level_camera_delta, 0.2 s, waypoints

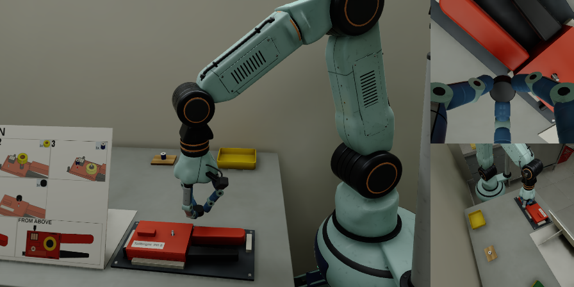R -52 430 535, -1 100 0, -99 -1 -14, 22, tips 0 -19 146, 17 9 146, -15 9 146. Camera 508, -1 44 90, 100 3 0

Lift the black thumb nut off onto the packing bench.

R530499522500517499486t500511495i486490492m512492494
